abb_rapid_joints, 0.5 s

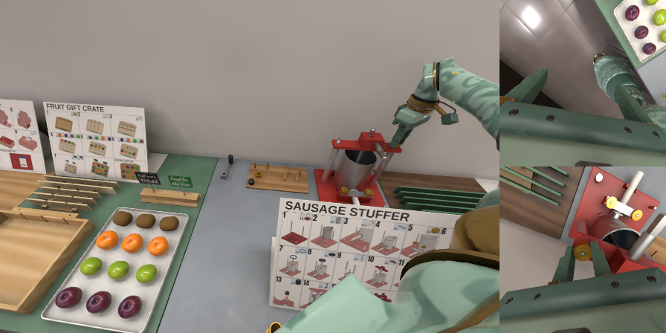R joints 71 83 -68 50 -125 107 113, 339 -725 228, 0 1 -100, 0 100 1, 26. L joints 137 96 -113 124 151 -139 83, 300 443 342, 1 0 -100, 0 -100 0, 110. Torso joints 405. Base. Camera 116 -41 627, 63 -36 -69, -49 -87 0
T_ROB_R: MoveAbsJ [71.1,82.6,-67.7,50.4,-125.1,106.8,113.1], vmax, fine, tool0;
T_ROB_R: g_MoveTo 26.4;
T_ROB_L: MoveAbsJ [136.9,95.8,-112.5,123.8,151.4,-139.1,83.4], vmax, fine, tool0;
T_ROB_L: g_MoveTo 110.0;
Set_torso [405.2];
Set_base [0.0,0.0,0.0];

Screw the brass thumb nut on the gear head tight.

T_ROB_R: MoveAbsJ [69.8,81.8,-65.3,49.0,-126.5,107.8,143.0], vmax, fine, tool0;
T_ROB_R: g_MoveTo 20.5;
T_ROB_L: MoveAbsJ [136.9,95.7,-112.6,123.8,151.4,-139.0,83.5], vmax, fine, tool0;
